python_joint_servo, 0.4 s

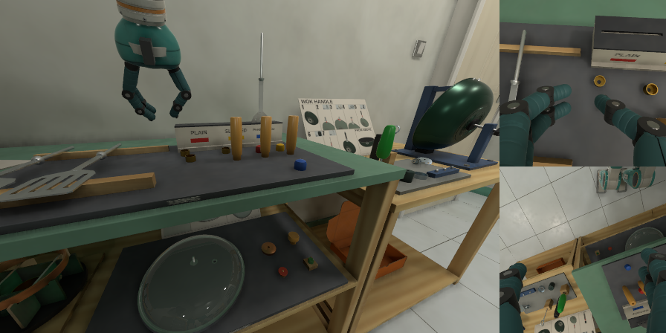R joints 169 98 -93 116 133 -115 -30, 329 -295 341, -1 0 -100, 0 100 0, 126, tips 0 -75 146, 12 74 147, -12 74 147. L joints 148 65 -114 118 -100 72 12, 553 182 127, 46 21 -87, 35 -94 -4, 26, tips 0 22 146, 12 -21 147, -12 -21 147. Torso joints 357. Base. Camera 185 0 139, 94 0 -35, 0 -100 0
right.servo_j([2.953, 1.719, -1.623, 2.028, 2.323, -2.013, -0.528])
right.gripper.move(0.126)
right.move_thumb(0.000, -0.075, 0.146)
right.move_index(0.012, 0.074, 0.147)
right.move_middle(-0.012, 0.074, 0.147)
left.servo_j([2.578, 1.136, -1.989, 2.056, -1.738, 1.258, 0.216])
left.gripper.move(0.026)
left.move_thumb(0.000, 0.022, 0.146)
left.move_index(0.012, -0.021, 0.147)
left.move_middle(-0.012, -0.021, 0.147)
torso.move(0.357)
base.move(0.000, 0.000, 0.000)

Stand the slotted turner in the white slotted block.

right.servo_j([2.955, 1.718, -1.622, 2.026, 2.324, -2.016, -0.527])
left.servo_j([2.504, 1.392, -2.002, 2.053, -1.496, 1.241, -0.142])
left.move_index(0.012, -0.020, 0.147)
